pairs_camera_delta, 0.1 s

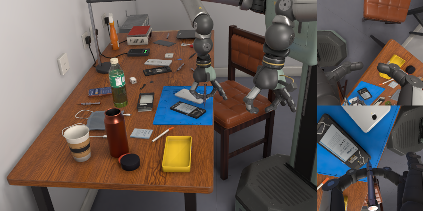R 196 -31 1443, 10 89 45, 98 -17 12, 5, tips 0 -13 129, 23 81 144, 0 10 131, -23 81 144. L 309 21 1030, -9 90 42, -92 9 -38, 26, tips 0 23 129, 23 -102 129, 0 -21 131, -23 -102 129. Base. Camera 770, -8 -87 -49

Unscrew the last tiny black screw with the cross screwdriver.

R: position x=-1 y=+1 z=-2 rotation rx=+2.5 ry=+26.0 rz=+14.8 grip=-5 thumb thumb_x=+0 thumb_y=+21 thumb_z=-17 index index_x=+0 index_y=+1 index_z=+0 middle middle_x=+0 middle_y=-33 middle_z=-33 ring ring_x=+0 ring_y=+1 ring_z=+0 | L: position x=+0 y=+0 z=+0 grip=+1 thumb thumb_x=+0 thumb_y=+1 thumb_z=+0 index index_x=+0 index_y=+0 index_z=+0 middle middle_x=+0 middle_y=+0 middle_z=+0 | base forward=+0 left=+0 turn_left=+0.0
